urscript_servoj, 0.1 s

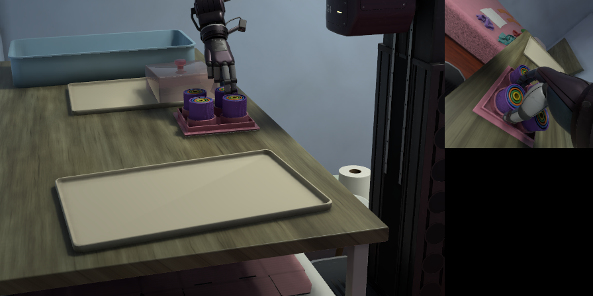R joints 72 46 -89 121 84 -50 -17, 376 -23 69, -1 1 -100, 3 100 1, 64, tips 13 1 104, 20 77 105, 5 77 105, -9 35 49, -18 33 45. Torso joints 631. Base. Camera 749 1438 475, -23 -91 -34, -97 25 -2
servoj([1.2626, 0.8038, -1.5526, 2.1103, 1.4683, -0.8787, -0.2935])
rq_move(53)
set_thumb([0.013, 0.001, 0.104])
set_index([0.020, 0.077, 0.105])
set_middle([0.005, 0.077, 0.105])
set_ring([-0.009, 0.035, 0.049])
set_little([-0.018, 0.033, 0.045])
set_torso([0.631])
set_base([0.000, 0.000, 0.0000])

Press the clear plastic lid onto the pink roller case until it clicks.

servoj([1.2884, 0.8093, -1.5353, 2.1267, 1.4952, -0.9008, -0.2815])
rq_move(50)
set_thumb([0.013, 0.000, 0.104])
set_index([0.020, 0.078, 0.105])
set_middle([0.005, 0.078, 0.105])
set_ring([-0.009, 0.035, 0.052])
set_little([-0.017, 0.033, 0.047])
set_base([0.000, 0.000, 0.0001])
